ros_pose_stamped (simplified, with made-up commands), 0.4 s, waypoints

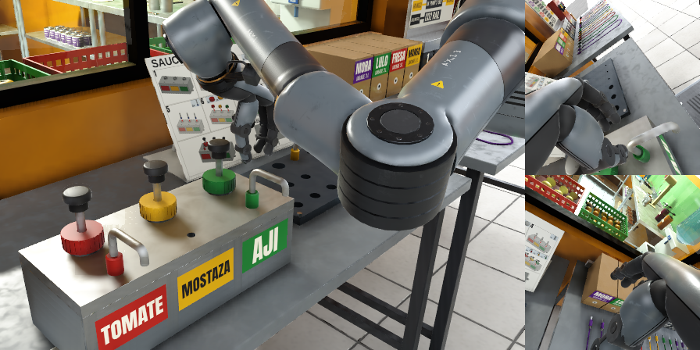R 431 -396 466, -1 0 -100, 90 -43 -1, 96, tips 17 -13 122, 29 106 123, 6 107 125, -18 107 121. L 384 277 220, -3 -2 -100, 0 100 -2, 29, tips 16 -24 123, 26 -70 125, 6 -70 124, -13 -40 67. Base. Camera -67 908 543, 51 -74 -43, -82 -58 3
right_pose: {position: {x: 0.4311, y: -0.3961, z: 0.4663}, orientation: {x: -0.845, y: -0.535, z: 0.002, w: 0.003}}
right_gripper: {position: 0.0960}
right_thumb: {thumb_x: 0.0169, thumb_y: -0.0127, thumb_z: 0.1219}
right_index: {index_x: 0.0291, index_y: 0.1060, index_z: 0.1235}
right_middle: {middle_x: 0.0056, middle_y: 0.1070, middle_z: 0.1246}
right_ring: {ring_x: -0.0180, ring_y: 0.1068, ring_z: 0.1211}
left_pose: {position: {x: 0.3837, y: 0.2774, z: 0.2199}, orientation: {x: 0.001, y: -1.000, z: 0.010, w: 0.016}}
left_gripper: {position: 0.0291}
left_thumb: {thumb_x: 0.0164, thumb_y: -0.0240, thumb_z: 0.1231}
left_index: {index_x: 0.0256, index_y: -0.0696, index_z: 0.1250}
left_middle: {middle_x: 0.0056, middle_y: -0.0696, middle_z: 0.1245}
left_ring: {ring_x: -0.0131, ring_y: -0.0399, ring_z: 0.0667}
base: {forward: 0.0000, left: 0.0000, turn_left: 0.000}

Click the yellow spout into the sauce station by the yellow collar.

right_pose: {position: {x: 0.4315, y: -0.3964, z: 0.4661}, orientation: {x: -0.845, y: -0.535, z: 0.002, w: 0.003}}
left_pose: {position: {x: 0.4579, y: 0.1479, z: 0.2079}, orientation: {x: 0.051, y: -0.999, z: 0.006, w: 0.012}}
left_gripper: {position: 0.0292}
left_thumb: {thumb_x: 0.0165, thumb_y: -0.0235, thumb_z: 0.1231}
left_index: {index_x: 0.0258, index_y: -0.0688, index_z: 0.1250}
left_middle: {middle_x: 0.0056, middle_y: -0.0698, middle_z: 0.1244}
left_ring: {ring_x: -0.0131, ring_y: -0.0399, ring_z: 0.0668}
